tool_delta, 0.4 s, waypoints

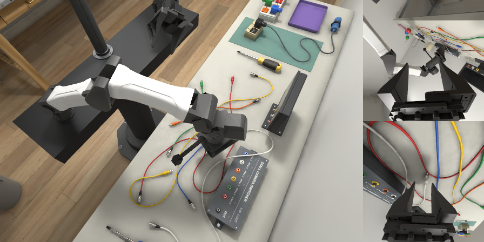R 67 672 243, 30 95 11, -49 6 87, 40. L -88 529 570, -3 31 -95, 78 60 18, 75. Camera 1511, -4 88 47, 100 4 0

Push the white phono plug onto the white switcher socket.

R499501502500499500494
